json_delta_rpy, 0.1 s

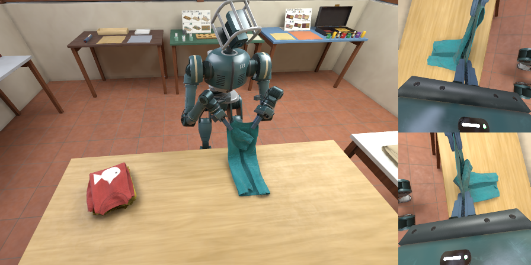R 444 -71 175, 40 58 -71, 87 0 49, 4. L 448 58 175, 39 -57 -72, -87 1 -48, 4. Base. Camera 1141 -330 842, -71 9 -70, 13 99 1

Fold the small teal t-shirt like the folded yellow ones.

{"right": {"position": {"x": 8.8, "y": 0.4, "z": 3.9}, "rotation": {"roll": -0.1, "pitch": 2.5, "yaw": 0.0}, "grip": 0.00}, "left": {"position": {"x": 8.3, "y": 0.3, "z": 3.6}, "rotation": {"roll": 0.3, "pitch": 2.7, "yaw": 0.1}, "grip": 0.03}}
